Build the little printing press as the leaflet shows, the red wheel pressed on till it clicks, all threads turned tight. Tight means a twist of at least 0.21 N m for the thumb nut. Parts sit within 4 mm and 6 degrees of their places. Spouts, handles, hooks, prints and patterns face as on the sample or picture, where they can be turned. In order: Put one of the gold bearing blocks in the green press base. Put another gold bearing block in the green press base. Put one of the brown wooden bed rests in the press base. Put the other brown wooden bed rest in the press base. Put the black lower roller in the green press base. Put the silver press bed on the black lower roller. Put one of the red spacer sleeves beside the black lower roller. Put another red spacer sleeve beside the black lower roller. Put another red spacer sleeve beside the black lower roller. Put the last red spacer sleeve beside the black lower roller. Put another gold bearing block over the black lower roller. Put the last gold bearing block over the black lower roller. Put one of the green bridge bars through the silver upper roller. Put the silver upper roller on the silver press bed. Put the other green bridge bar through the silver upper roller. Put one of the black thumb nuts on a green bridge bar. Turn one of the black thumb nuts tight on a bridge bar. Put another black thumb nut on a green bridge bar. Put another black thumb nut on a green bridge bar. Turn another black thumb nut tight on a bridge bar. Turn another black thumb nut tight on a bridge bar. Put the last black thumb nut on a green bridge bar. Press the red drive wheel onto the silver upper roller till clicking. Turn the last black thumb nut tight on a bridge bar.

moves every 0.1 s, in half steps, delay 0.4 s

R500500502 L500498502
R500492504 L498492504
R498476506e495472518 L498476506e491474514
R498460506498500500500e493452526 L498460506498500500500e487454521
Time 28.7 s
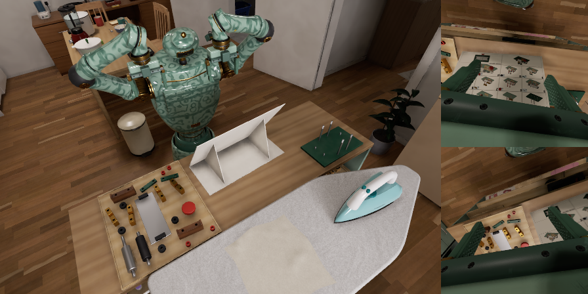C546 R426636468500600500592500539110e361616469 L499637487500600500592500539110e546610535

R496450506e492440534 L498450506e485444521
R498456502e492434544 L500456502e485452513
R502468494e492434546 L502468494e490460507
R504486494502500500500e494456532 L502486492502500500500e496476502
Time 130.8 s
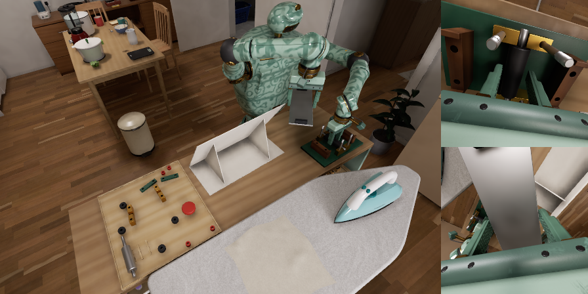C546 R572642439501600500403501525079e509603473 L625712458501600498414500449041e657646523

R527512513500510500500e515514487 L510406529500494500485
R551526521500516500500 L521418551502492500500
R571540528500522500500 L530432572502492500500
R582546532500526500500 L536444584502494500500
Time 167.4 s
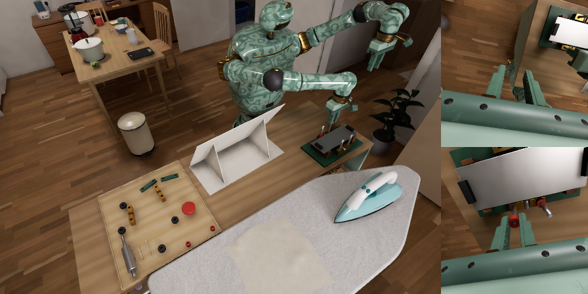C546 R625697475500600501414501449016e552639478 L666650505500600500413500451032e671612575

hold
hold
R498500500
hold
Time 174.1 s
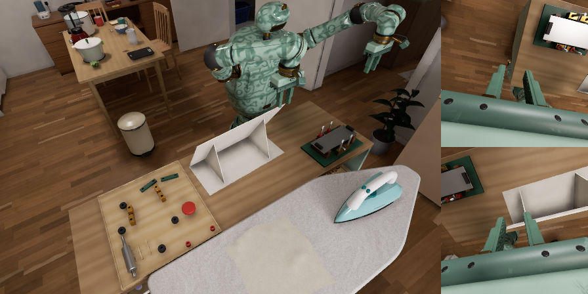C546 R554642441500600500413500451031e492608473 L660650501500600500413500451032e666612572

B502457500
B502454500
B502451500
B502448500
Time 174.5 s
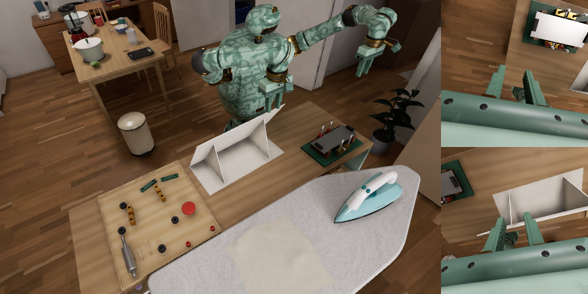C546 R541642433500600500413500451031e478608464 L647650493500600500413500451032e652612563

B502444500
B503443500
B503440500
B503437501
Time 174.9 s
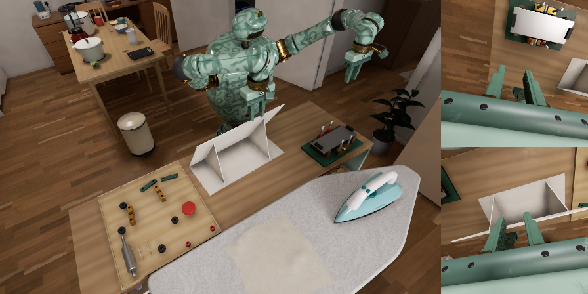C546 R526642424500600500413500451031e465608456 L632650483500600500413500451032e639612555

B503436500
B503435500
B503432500
B503431501
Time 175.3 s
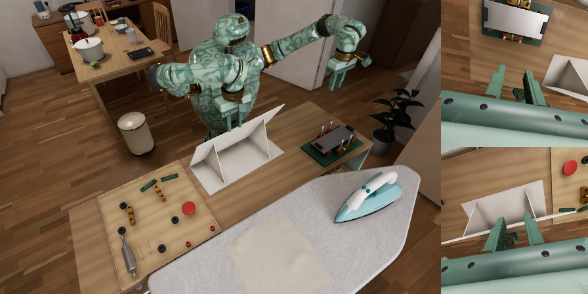C546 R505642410500600500413500451031e445608443 L611650470500600500413500451032e618612542

B503429500
B503429500
B503429500
B503429500
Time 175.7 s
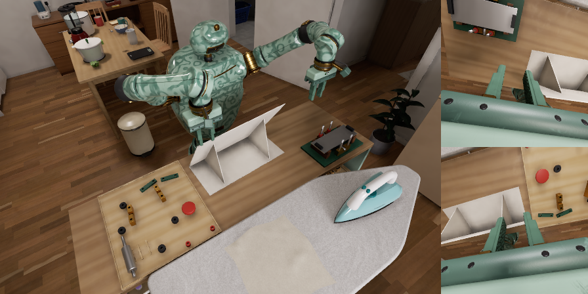C546 R478642393500600500413500451031e415608424 L584650453500600500413500451032e588612524

B503429500
B503429501
B504429501
B504430500
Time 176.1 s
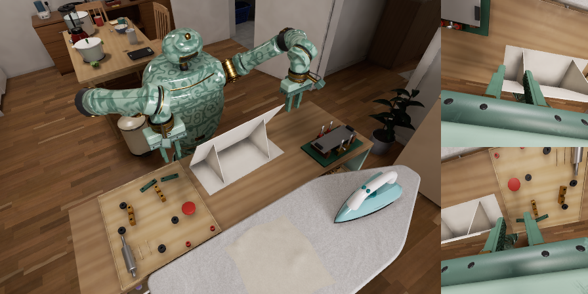C546 R455642379500600500413501451031e395608412 L561650439500600500413500451032e569612512

B503433500
B502434500
B503435500
B503436500
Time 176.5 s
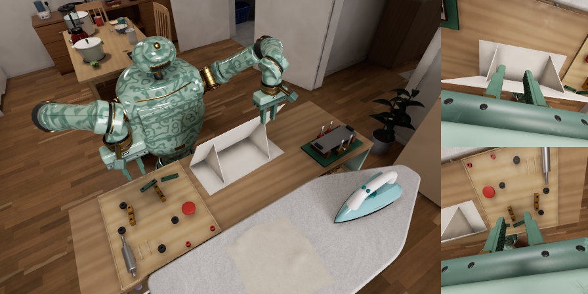C546 R426642361500600500413501450031e363608392 L532650421500600500413500451032e537612492

B503439500
B503441500
B502444500
B502445501
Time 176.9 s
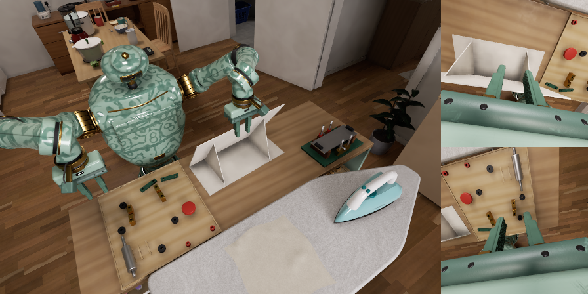C546 R405642348500600500413500450031e345608381 L511649408500600500413500451032e519612480

B502449501
B503452500
B502457500
B502459500
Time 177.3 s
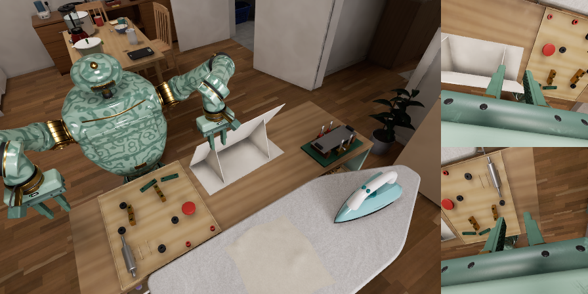C546 R384642335500600500413500450031e324608367 L490650395500600500413500451032e497612467

B501463500
B501467500
B501471500
B502474500
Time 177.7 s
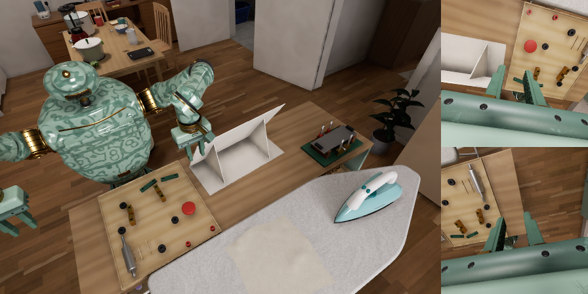C546 R368642324500600500413501450031e306608356 L473650384500600500413500451032e480612456

B501479500
B501483500
B501487500
B501492500
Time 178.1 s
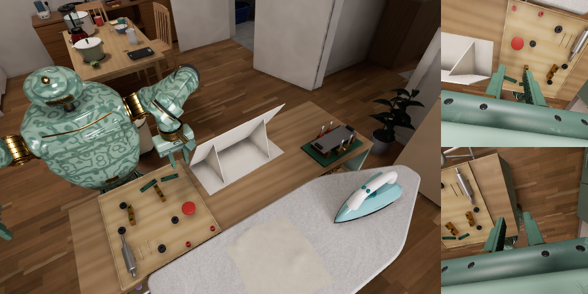C546 R356642317500600500413500450031e294608348 L462650377500600500413500451032e467612448

B500496500
hold
hold
hold
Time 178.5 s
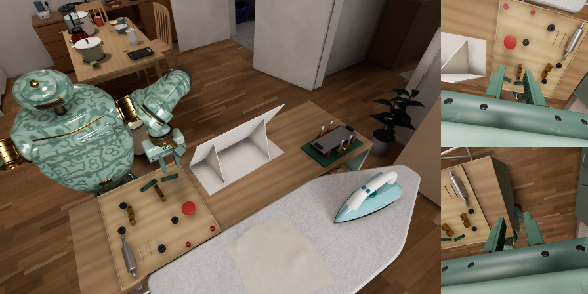C546 R350642313500600500413501450031e288608344 L456649373500600500413500451032e461612444

hold
L501510490
L503526476
L508548456
L513566441498500498500
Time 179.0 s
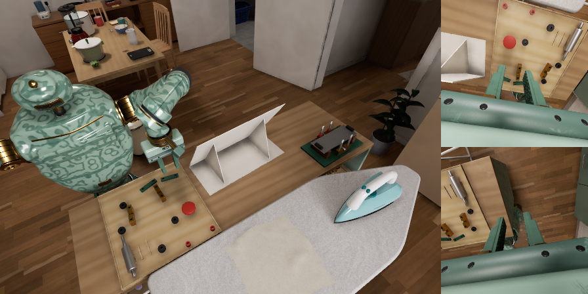C546 R350642313500600500413500450031e287608344 L456650373500600500413500451032e460612444

L514576431
L514578427
L514582429
L514584431496498498500
